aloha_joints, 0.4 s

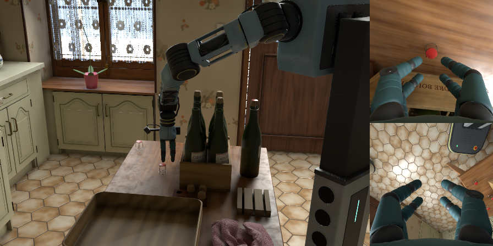R joints 109 110 -105 127 86 -95 -79, 308 -440 393, 0 0 -100, -10 99 0, 33, tips 19 -25 131, 19 25 131, -19 25 131, -19 -25 131. L joints 57 42 -101 66 -101 50 -2, 467 305 73, 0 0 -100, 84 -54 0, 32, tips 18 24 131, 19 -24 131, -19 -24 131, -19 24 131. Torso joints 868. Base. Camera -685 1125 724, 74 -58 -34, -61 -79 1
[0.999, 0.741, -1.765, 1.158, -1.770, 0.877, -0.039, 0.28, 0.018, 0.024, 0.131, 0.019, -0.024, 0.131, -0.019, -0.024, 0.131, -0.019, 0.024, 0.131, 1.899, 1.922, -1.840, 2.213, 1.504, -1.665, -1.371, 0.30, 0.019, -0.025, 0.131, 0.019, 0.025, 0.131, -0.019, 0.025, 0.131, -0.019, -0.025, 0.131, 0.868, 0.000, 0.000, 0.000]

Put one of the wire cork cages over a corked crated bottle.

[0.965, 0.694, -1.760, 1.072, -1.756, 0.845, -0.074, 0.28, 0.018, 0.024, 0.131, 0.019, -0.024, 0.131, -0.019, -0.024, 0.131, -0.019, 0.024, 0.131, 1.898, 1.921, -1.841, 2.211, 1.505, -1.664, -1.371, 0.29, 0.019, -0.025, 0.131, 0.019, 0.025, 0.131, -0.019, 0.025, 0.131, -0.019, -0.025, 0.131, 0.867, 0.000, 0.000, 0.000]
